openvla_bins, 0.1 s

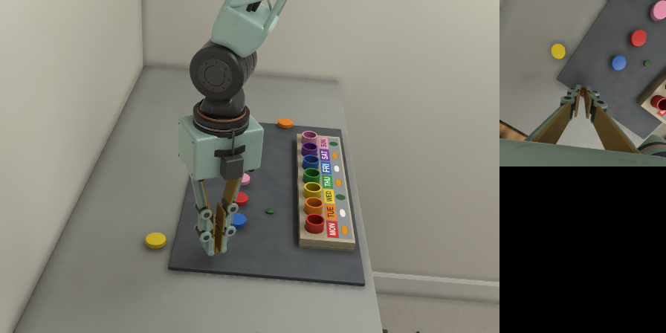R -63 131 1097, -7 84 54, 90 -17 40, 10. Base. Camera 766, 7 -84 -54

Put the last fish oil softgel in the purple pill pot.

137 117 139 128 133 132 12 128 128 128
